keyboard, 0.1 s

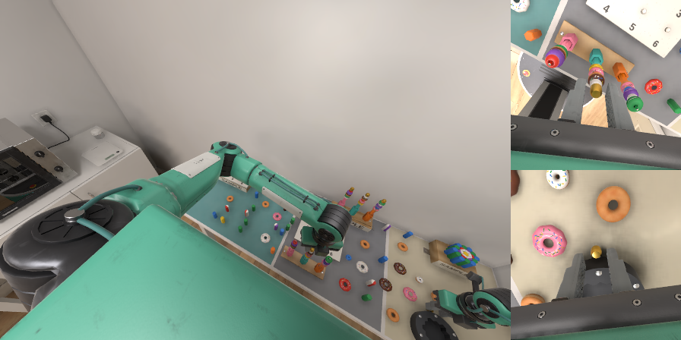R 617 755 32, 0 100 1, 89 0 -46, 27. L 194 617 188, 0 100 1, 99 0 -14, 25. Base. Camera 790, 0 75 67, 100 0 0

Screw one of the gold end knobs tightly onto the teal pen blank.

L> s1 q12
